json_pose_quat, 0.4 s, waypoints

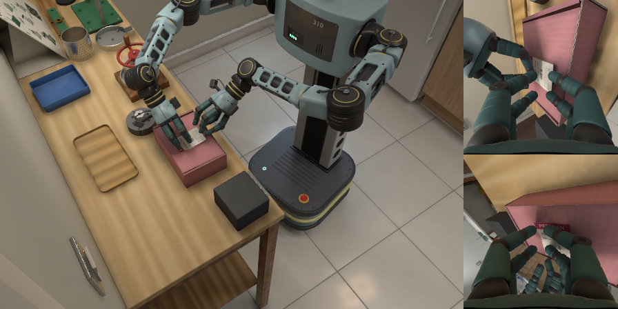R 605 -65 96, -3 63 -78, -44 -71 -55, 9, tips 18 -14 131, 19 12 130, -19 15 131, -19 -14 131. L 532 -56 105, 78 -20 -59, -57 14 -81, 15, tips 19 19 130, 19 -13 131, -19 -12 130, -19 17 130. Base. Camera 1035 596 1070, -41 -43 -81, -70 71 -2
{"right": {"position": [0.605, -0.065, 0.096], "rotation": [0.320, -0.920, 0.207, 0.089], "gripper": 0.009, "thumb": [0.018, -0.014, 0.131], "index": [0.019, 0.012, 0.130], "middle": [-0.019, 0.015, 0.131], "ring": [-0.019, -0.014, 0.131]}, "left": {"position": [0.532, -0.056, 0.105], "rotation": [0.278, -0.550, 0.702, -0.357], "gripper": 0.015, "thumb": [0.019, 0.019, 0.130], "index": [0.019, -0.013, 0.131], "middle": [-0.019, -0.012, 0.130], "ring": [-0.019, 0.017, 0.130]}, "base": [0.000, 0.000, 0.000]}

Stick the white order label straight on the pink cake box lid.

{"right": {"position": [0.599, -0.065, 0.089], "rotation": [0.315, -0.932, 0.181, -0.002], "gripper": 0.039, "index": [0.019, 0.042, 0.135], "middle": [-0.019, 0.015, 0.132]}, "left": {"position": [0.505, -0.011, 0.130], "rotation": [0.243, -0.516, 0.746, -0.343], "gripper": 0.027, "thumb": [0.018, 0.021, 0.131], "index": [0.019, -0.022, 0.131], "middle": [-0.019, -0.022, 0.131], "ring": [-0.019, 0.022, 0.131]}}
